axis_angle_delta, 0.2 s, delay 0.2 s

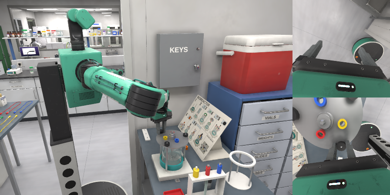R 388 -372 205, 1 -1 -100, -100 -9 0, 27. L 482 626 130, 0 0 -100, 0 -100 0, 110. Base. Camera -71 -1137 736, 41 84 -35, 90 -44 -2

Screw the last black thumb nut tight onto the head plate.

right position: -0.1 0.1 0.1; rotation: 0.01 0.01 -1.00 20.3; gripper: 4.2
left position: 0.0 0.0 0.0
